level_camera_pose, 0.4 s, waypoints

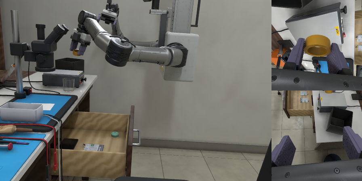R -190 9 1594, -14 56 -81, -97 -25 -1, 94. L -303 157 1283, -31 95 1, 83 28 -49, 46. Base. Camera 565, 2 27 96, 100 -6 0
R452502648486556419403475499094 L424539571469595501583528451046 B500500500

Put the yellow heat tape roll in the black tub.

L405546605480598508592522467034
